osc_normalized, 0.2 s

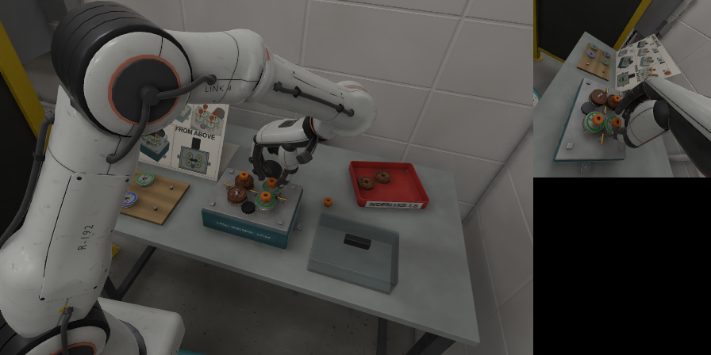R 532 -225 135, 5 4 -100, 46 89 6, 29, tips 21 41 177, 33 91 178, 8 92 178, -14 57 93, -30 56 85. Base. Camera -70 -294 699, 72 10 -68, 18 -98 4

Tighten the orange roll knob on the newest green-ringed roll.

[0.001, -0.007, -0.038, 0.006, 0.004, 0.474, 0.58, 0.000, 0.000, 0.000, 0.000, 0.000, 0.000, 0.000, 0.000, 0.000, 0.000, 0.000, 0.000, 0.000, 0.000, 0.000, 0.000, 0.000, 0.000]
